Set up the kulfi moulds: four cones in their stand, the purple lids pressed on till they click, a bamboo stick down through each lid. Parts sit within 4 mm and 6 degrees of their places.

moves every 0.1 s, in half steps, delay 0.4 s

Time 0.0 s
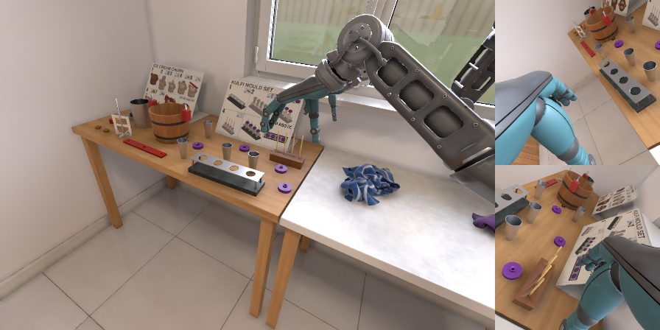C533 R582583479501600500413501549096t515488623i521606624m504606625r487607622e689558457 L532557378500600500587500450096t515512623i521394624m504394625r487393622e600543297

hold
B502500504
B507500515
B514500530
B521500545
B528499557
B532497567
B535495573
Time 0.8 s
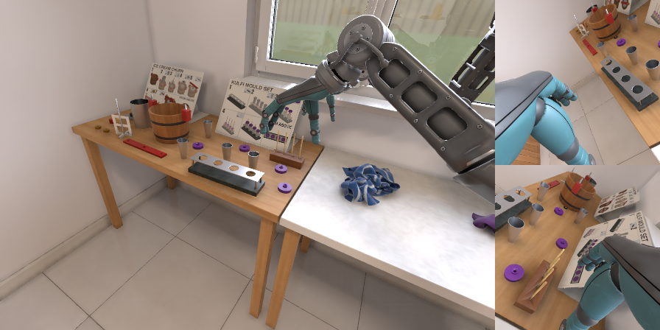C533 R578583477501600500412501547096t515488623i521606624m504606625r487607622e687558458 L531558375500600500588499453096t515512623i521394624m504394625r487393622e601543296

B536494576
B536492575
B533491571
B528490563
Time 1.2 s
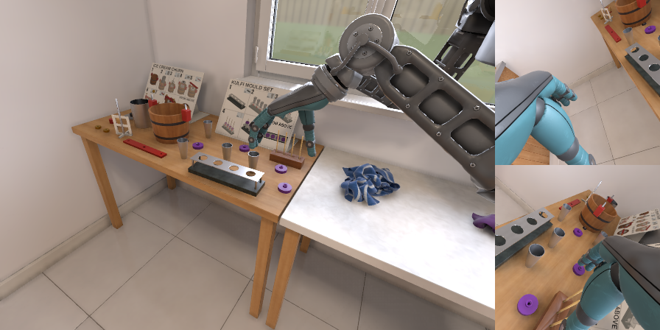C533 R553583466501600500405501531096t515488623i521606624m504606625r487607622e666558465 L524557358500600500595500468096t515512623i521394624m504394625r487393622e606543292

B522491553
B517493540
B510495525
hold
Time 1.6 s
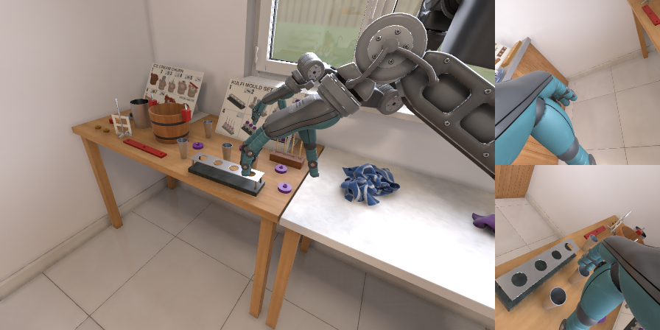C533 R526583449501600500401501511096t515488623i521606624m504606625r487607622e637558471 L520557337500600500599500489096t515512623i521394624m504394625r487393622e615543289

hold
hold
hold
hold
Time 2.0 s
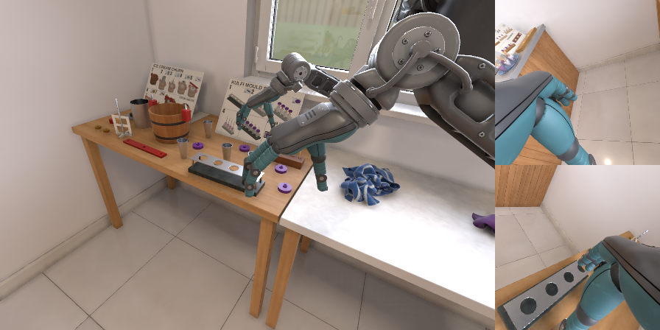C533 R515582439501600500400501500096t515488623i521606624m504606625r487607622e620558473 L521557327500600500600500500096t515512623i521394624m504394625r487393622e621543290

hold
hold
hold
Rr500498500
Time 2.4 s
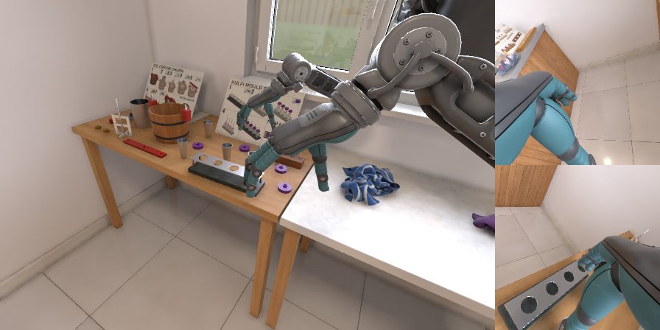C533 R516583439501600500400501501096t515488623i521606624m504606625r487607622e621558473 L522557327500600500600500499096t515512623i521394624m504394625r487393622e622543290

Ri501500500m501500500r500475500
Ri502500500m502500500r501445484
Ri502500500r502441459
Rr503462446
Rr502489464
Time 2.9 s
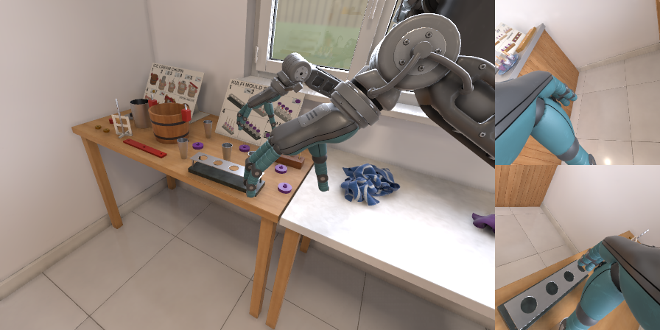C533 R516583439501600500400501501096t515488623i521606624m504606625r487605622e621558473 L522557327500600500600500499096t515512623i521394624m504394625r487393622e621543290

Rr501498484
Rr500500495
R501504504t500506501i501491501m500493500r500499497
R499518521500504500500t500512501i501485501m500488500e501494534
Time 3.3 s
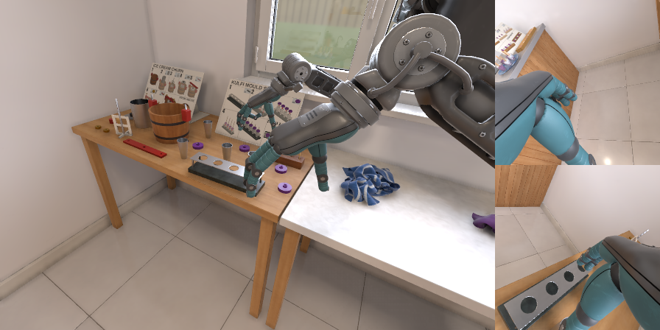C533 R516583439501600500400501501096t515488623i523606624m506606625r490540575e621558473 L522557327500600500600500499096t515512623i521394624m504394625r487393622e621543290

R499538540500506500500t500513501i500486501m500488500e507492549
R498558556500508500500t500513500i500490500m500488500e518494542
R499572561500510500500t500505500i500496500m500495500
R498582556499512502500t500505500i500497500m500495500
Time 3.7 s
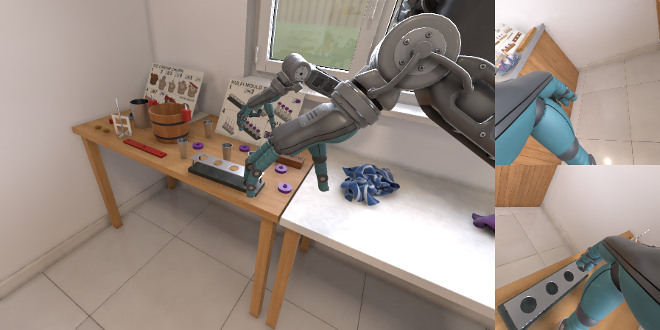C533 R516583440501600500400501501095t515491624i524600625m506602625r490540566e621558473 L522557327500600500600500499096t515512623i521394624m504394625r487393622e621543290

R497584547499512502500t500506500
R498574531t501519499i499492500m500492499r500500498
R499558515500504500500t500508500i500496500m500496500r500500499
R500532506t500496500i500501500m501500500r500500501
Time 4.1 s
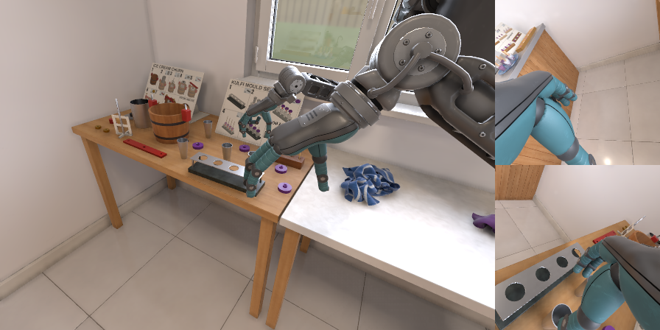C533 R516596451501600500400501507069t515504624i524587626m506590625r490540566e623557481 L522557327500600500600500499096t515512623i521394624m504394625r487393622e622543290

Rr500500501
hold
hold
R503522499t500501500i500501500
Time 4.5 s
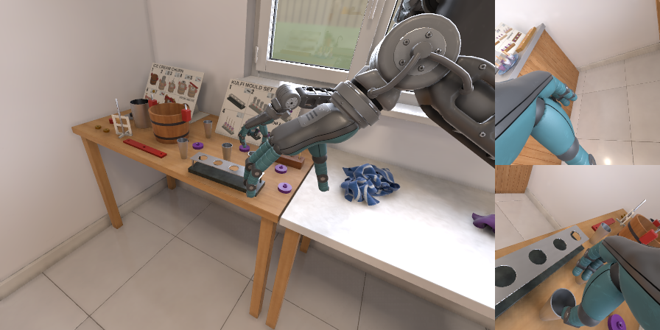C533 R516609457500600500401500512050t516517624i523582626m506584625r490540565e626558481 L522557327500600500600500499096t515512623i521394624m504394625r487393622e622543290

R504544499502502501500t500513500i500495500m499494500r500500499
R504554499t500503500i500496500m500496500r499500500
R500546500t501517498i500492499m500492499r500500499
R497528501t500496500i500500499m500499500r500500501
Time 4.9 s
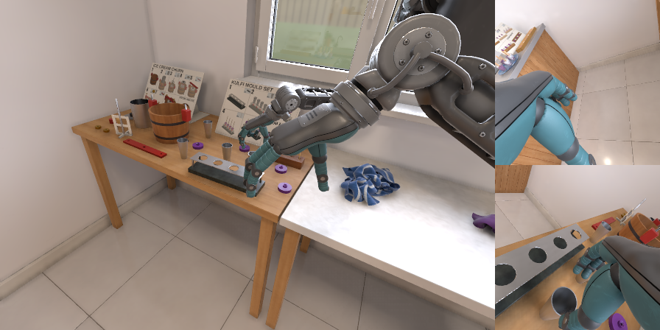C533 R516610457500600500401500512063t515508624i524586626m507586625r490540566e626558481 L522557327500600500600500499096t515512623i521394624m504394625r487393622e622543290

Ri500501500m500501500
hold
hold
Rt500505500i500494500m500494500
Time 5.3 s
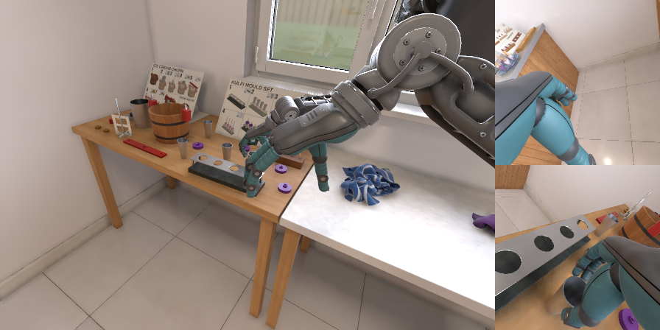C533 R516620457500600501401500513050t515516624i524581626m506581625r490540565e627558479 L522557327500600500600500499096t515512623i521394624m504394625r487393622e622543290

Ri500490500m500490500
Ri500495500m500495500
Rt500504500i500495500m500495500
Rt500504500
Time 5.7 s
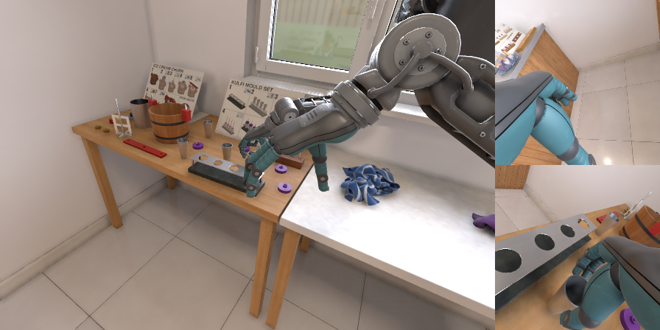C533 R516621457500600501401500513055t515512624i524582625m506582625r490540566e626558479 L522557327500600500600500499096t515512623i521394624m504394625r487393622e622543290

Rt500504500
Rt500511498i499495499m500496499r500500499
Rt502524494i499488497m499489497r500500497
Rt503530491i498484496m499486495
Rt502524493i499487497m500488496r500500497
